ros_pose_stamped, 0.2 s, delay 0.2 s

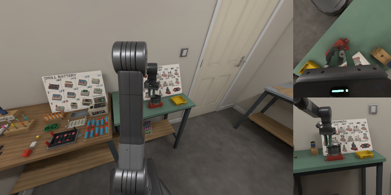R 532 -226 967, 0 0 -100, 59 81 0, 22. Base. Camera -84 -23 1427, 78 -21 -59, -26 -97 0
pose: {position: {x: 0.5324, y: -0.2261, z: 0.9673}, orientation: {x: -0.309, y: -0.951, z: 0.001, w: 0.001}}
gripper: {position: 0.0224}
base: {forward: 0.0000, left: 0.0000, turn_left: 0.000}

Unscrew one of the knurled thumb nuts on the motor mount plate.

pose: {position: {x: 0.5324, y: -0.2264, z: 0.9674}, orientation: {x: -0.288, y: -0.958, z: 0.001, w: 0.001}}
gripper: {position: 0.0374}
